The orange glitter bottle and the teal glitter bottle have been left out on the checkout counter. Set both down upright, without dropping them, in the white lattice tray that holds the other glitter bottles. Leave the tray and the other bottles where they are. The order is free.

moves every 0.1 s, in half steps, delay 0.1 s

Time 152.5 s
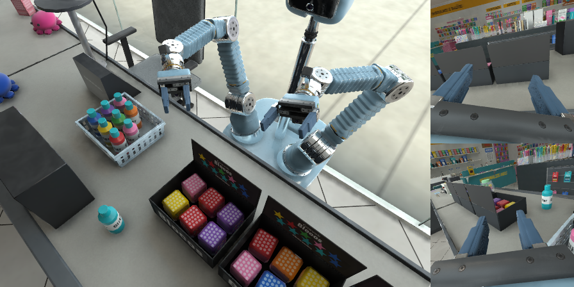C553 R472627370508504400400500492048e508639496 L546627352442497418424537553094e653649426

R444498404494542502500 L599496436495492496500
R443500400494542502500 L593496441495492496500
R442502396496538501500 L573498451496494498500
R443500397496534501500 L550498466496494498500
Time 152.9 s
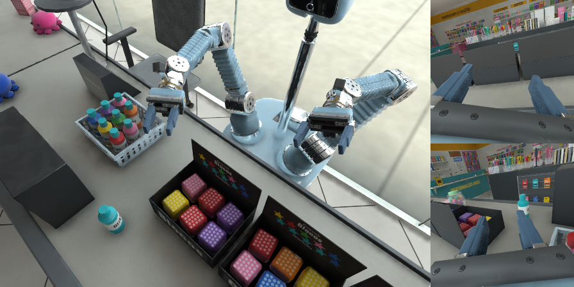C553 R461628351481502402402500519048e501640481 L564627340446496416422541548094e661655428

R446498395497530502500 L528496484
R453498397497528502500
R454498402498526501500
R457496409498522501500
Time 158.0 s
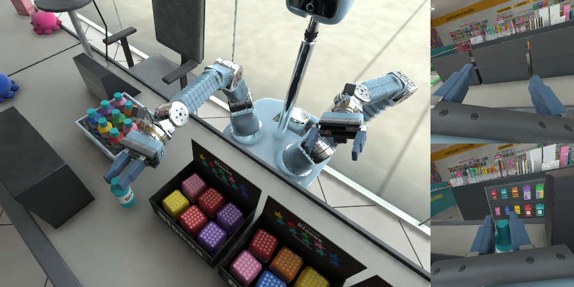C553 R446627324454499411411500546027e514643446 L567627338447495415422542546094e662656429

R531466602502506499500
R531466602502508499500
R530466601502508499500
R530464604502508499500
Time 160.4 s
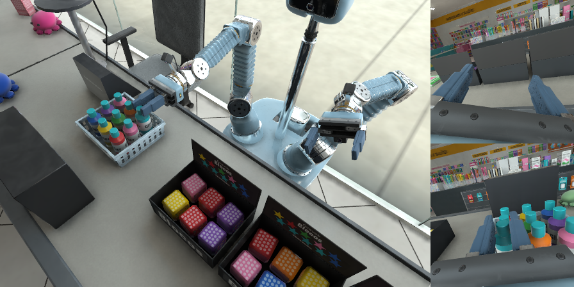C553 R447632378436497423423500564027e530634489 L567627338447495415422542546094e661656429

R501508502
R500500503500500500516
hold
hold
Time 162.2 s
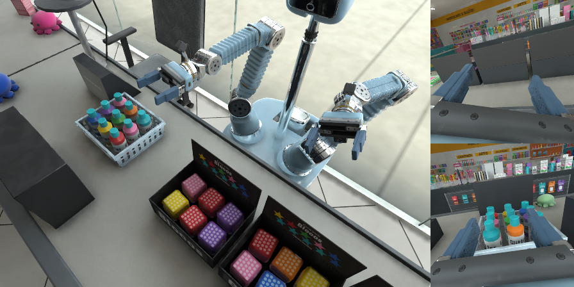C553 R452626398422496437437493578093e560639486 L567627338448495415422542546094e661656429

R498458602506532508500
R500466578505524506500
R499478554504518505500
R498488527
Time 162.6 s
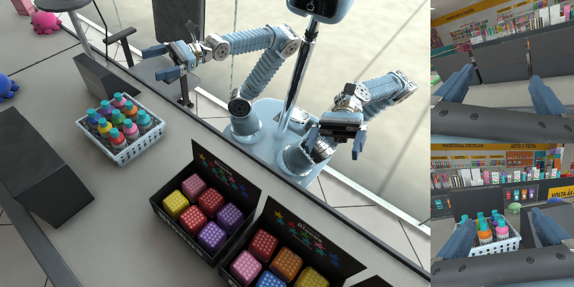C553 R452619416412494452453487587094e571643482 L567627338448495415422542546094e661656429

hold
hold
hold
hold
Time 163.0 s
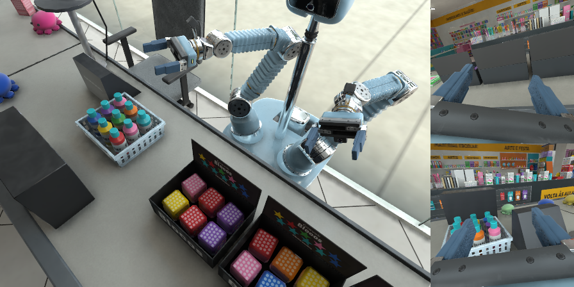C553 R451618418411493455456486589094e571644481 L567627338447495415422542546094e661656429

hold
hold
R497498500
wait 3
R501498502
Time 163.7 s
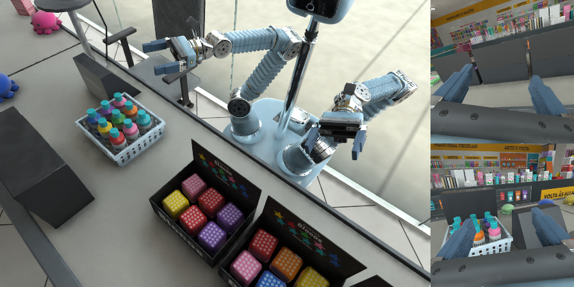C553 R451618418411493455456486589094e571643480 L567627338447495415422542546094e661656429

hold
hold
hold
hold
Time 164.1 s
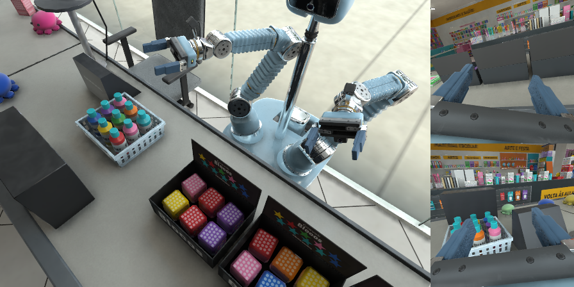C553 R451618418411493455456486589094e571644481 L567627338447495415422542546094e661656429

hold
hold
hold
hold
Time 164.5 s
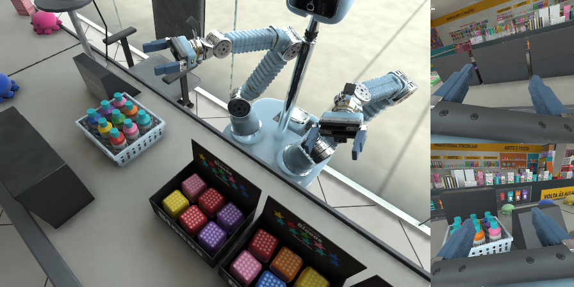C553 R451618418411493455456486589094e571644481 L567627338447495415422542546094e661656429

done
